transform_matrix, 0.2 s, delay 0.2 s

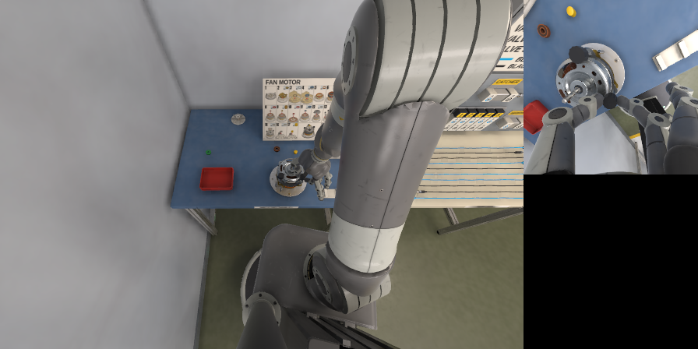R 415 85 137, 6 13 -99, -43 -89 -14, 21, tips 0 -24 176, 30 100 173, 0 20 177, -30 107 171. Base. Camera 2 171 873, 46 10 -88, 21 -98 0
matrix: 0.901 -0.430 0.059 0.415 -0.434 -0.891 0.129 0.085 -0.003 -0.142 -0.990 0.137; gripper: 0.021; thumb: 0.000 -0.024 0.176; index: 0.030 0.100 0.173; middle: 0.000 0.020 0.177; ring: -0.030 0.107 0.171
base: 0.000 0.000 0.000

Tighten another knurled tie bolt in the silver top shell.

matrix: 0.389 -0.912 0.128 0.414 -0.921 -0.385 0.052 0.086 0.002 -0.138 -0.990 0.137; gripper: 0.005; thumb: 0.000 -0.018 0.174; middle: 0.000 0.014 0.176
